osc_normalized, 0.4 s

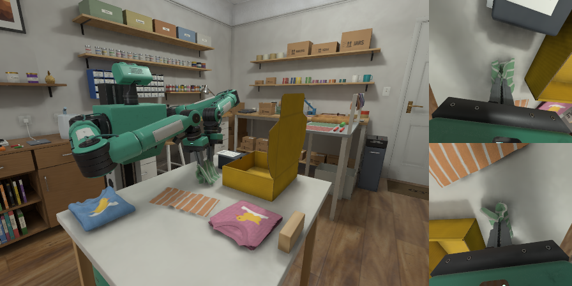R 517 39 91, 10 19 -98, -99 -7 -11, 3. L 511 113 90, 12 -19 -98, 99 4 11, 3. Base. Camera 1094 -590 401, -60 76 -25, 78 62 0

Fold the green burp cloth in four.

[-0.206, -0.009, -0.177, 0.022, -0.224, 0.008, 1.00, -0.211, -0.005, -0.169, 0.016, -0.231, 0.001, 0.98, 0.000, 0.000, 0.000]
